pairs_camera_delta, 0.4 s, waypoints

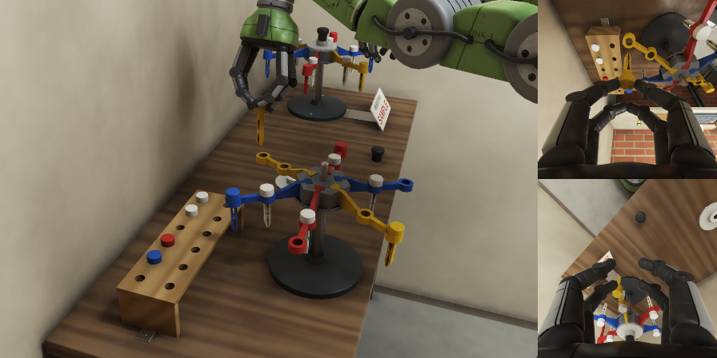R 262 -296 1280, -3 85 52, -86 25 -45, 29, tips 18 -23 146, 18 23 146, -18 23 146, -18 -23 147. L -18 -128 910, -18 98 13, 94 21 -29, 17, tips 18 15 147, 18 -17 146, -18 -6 143, -18 5 143. Base. Camera 647, 3 -85 -52

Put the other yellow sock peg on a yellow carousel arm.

R: position x=+0 y=+0 z=-1 grip=-1 thumb thumb_x=+0 thumb_y=+0 thumb_z=+0 index index_x=+0 index_y=+0 index_z=+0 middle middle_x=+0 middle_y=+0 middle_z=+0 ring ring_x=+0 ring_y=+0 ring_z=+0 | L: position x=+5 y=+12 z=+19 rotation rx=+0.7 ry=-2.0 rz=-1.0 grip=-14 thumb thumb_x=+0 thumb_y=-12 thumb_z=-5 index index_x=+0 index_y=+17 index_z=-7 middle middle_x=+0 middle_y=+7 middle_z=-3 ring ring_x=+0 ring_y=-7 ring_z=-3 | base forward=+0 left=+0 turn_left=+0.0
